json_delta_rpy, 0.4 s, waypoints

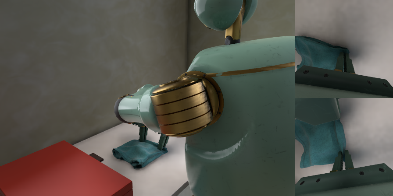R 396 -78 800, 22 18 -96, 0 -98 -18, 8. L 507 -78 799, 1 17 -99, 0 -99 -17, 5. Base. Camera -160 602 1312, 65 -70 -32, -74 -67 -3

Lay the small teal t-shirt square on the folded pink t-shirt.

{"right": {"position": {"x": 0.1, "y": 3.0, "z": 9.2}, "rotation": {"roll": -3.2, "pitch": 0.3, "yaw": 0.0}, "grip": 0.06}, "left": {"position": {"x": 1.1, "y": 5.1, "z": 9.4}, "rotation": {"roll": -2.8, "pitch": 0.4, "yaw": 0.3}, "grip": 0.00}, "base": {"forward": 0.0, "left": 0.2, "turn_left": 0.0}}
